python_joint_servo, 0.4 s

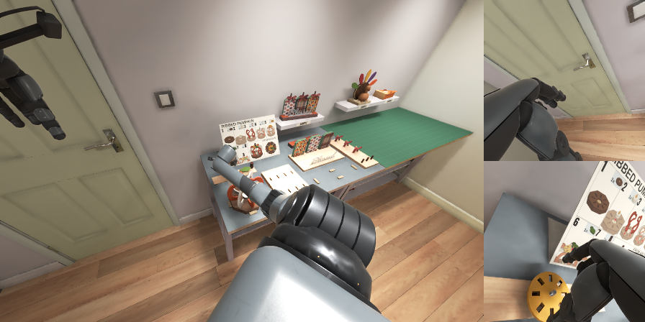R joints 16 33 4 66 0 -64 57, 565 -592 72, -1 -1 -100, 50 -87 1, 70, tips 17 -13 122, 29 104 124, 6 44 75, -13 40 67. L joints 113 35 -68 66 -100 90 -125, 588 -79 571, 0 0 -100, -100 0 0, 96, tips 17 13 122, 29 -106 123, 6 -107 125, -18 -107 121. Torso joints 742. Camera 100 -69 726, 44 -62 -65, -81 -59 0
right.servo_j([0.273, 0.571, 0.063, 1.152, -0.004, -1.116, 0.999])
right.gripper.move(0.070)
right.move_thumb(0.017, -0.013, 0.122)
right.move_index(0.029, 0.104, 0.124)
right.move_middle(0.006, 0.044, 0.075)
right.move_ring(-0.013, 0.040, 0.067)
left.servo_j([1.980, 0.604, -1.186, 1.145, -1.754, 1.570, -2.180])
left.gripper.move(0.096)
left.move_thumb(0.017, 0.013, 0.122)
left.move_index(0.029, -0.106, 0.123)
left.move_middle(0.006, -0.107, 0.125)
left.move_ring(-0.018, -0.107, 0.121)
torso.move(0.742)

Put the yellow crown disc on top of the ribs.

right.servo_j([0.269, 0.564, 0.058, 1.107, -0.003, -1.059, 1.003])
right.gripper.move(0.060)
right.move_thumb(0.017, -0.005, 0.124)
right.move_index(0.029, 0.100, 0.125)
right.move_middle(0.006, 0.044, 0.076)
